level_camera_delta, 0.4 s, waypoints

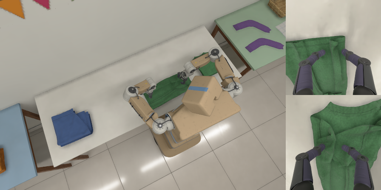R 321 1470 662, -8 98 18, 43 20 -88, 44, tips 0 -31 146, 0 31 146. L 16 1478 528, -7 99 14, -43 -16 89, 44, tips 0 30 146, 0 -30 147. Base. Camera 1512, -2 94 33, 100 2 0

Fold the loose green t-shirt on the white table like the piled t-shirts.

R505488488491500496499t500500500i500500500 L506485489492500497500t500501500i500500500 B500500500
